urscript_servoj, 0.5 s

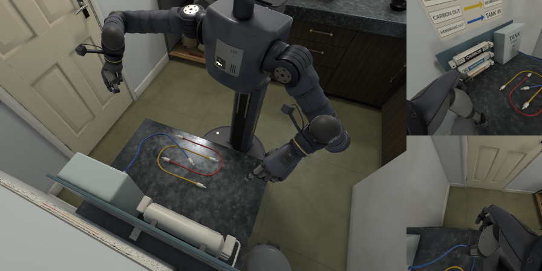R joints 83 59 -65 120 75 -112 156, 491 -275 255, 34 38 -86, -4 -91 -42, 20, tips 17 23 106, 17 71 108, 6 44 74, -10 40 66, -21 39 59. L joints -6 47 40 137 78 -92 30, 381 329 233, 8 -40 -91, -100 0 -9, 71, tips 15 12 123, 15 -103 125, 6 -44 76, -10 -40 69, -21 -38 62. Torso joints 717. Base. Camera 698 414 855, -40 -39 -83, -66 75 -4
servoj([1.4488, 1.0314, -1.1367, 2.0921, 1.3134, -1.9582, 2.7286]) # right
rq_move(203) # right
set_thumb([0.017, 0.023, 0.106]) # right
set_index([0.017, 0.071, 0.108]) # right
set_middle([0.006, 0.044, 0.074]) # right
set_ring([-0.010, 0.040, 0.066]) # right
set_little([-0.021, 0.039, 0.059]) # right
servoj([-0.1015, 0.8240, 0.7033, 2.3835, 1.3573, -1.6096, 0.5215]) # left
rq_move(68) # left
set_thumb([0.015, 0.012, 0.123]) # left
set_index([0.015, -0.103, 0.125]) # left
set_middle([0.006, -0.044, 0.076]) # left
set_ring([-0.010, -0.040, 0.069]) # left
set_little([-0.021, -0.038, 0.062]) # left
set_torso([0.717])
set_base([0.000, 0.000, 0.0000])

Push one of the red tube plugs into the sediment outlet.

servoj([1.4486, 1.0315, -1.1369, 2.0911, 1.3131, -1.9578, 2.7277]) # right
set_thumb([0.017, 0.023, 0.107]) # right
set_ring([-0.010, 0.040, 0.065]) # right
set_little([-0.021, 0.038, 0.059]) # right
servoj([-0.0903, 0.7991, 0.5015, 2.3342, 1.1879, -1.5346, 0.6637]) # left
rq_move(139) # left
set_thumb([0.015, -0.004, 0.125]) # left
set_index([0.016, -0.079, 0.107]) # left
set_middle([0.006, -0.044, 0.075]) # left
set_ring([-0.010, -0.040, 0.066]) # left
set_little([-0.022, -0.039, 0.059]) # left
set_base([0.000, 0.000, 0.0001])
